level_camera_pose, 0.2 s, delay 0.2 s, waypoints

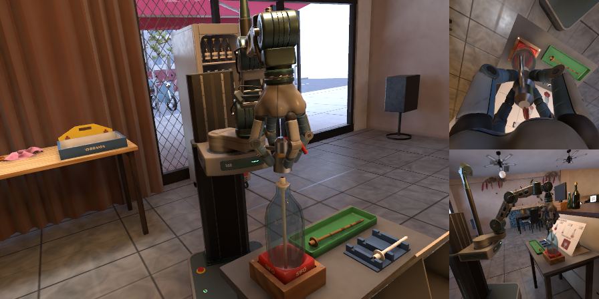R 109 198 603, 0 100 0, 97 0 24, 34, tips 0 -27 156, 27 0 157, 0 26 157, -27 0 157. Camera 523, -2 27 96, 100 9 0
R527550401500600500597500524034t500500500i500500500m500500500r500500500

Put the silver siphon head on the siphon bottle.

R527557400500600500597500523020t500519491i469500482m500469482r530500483
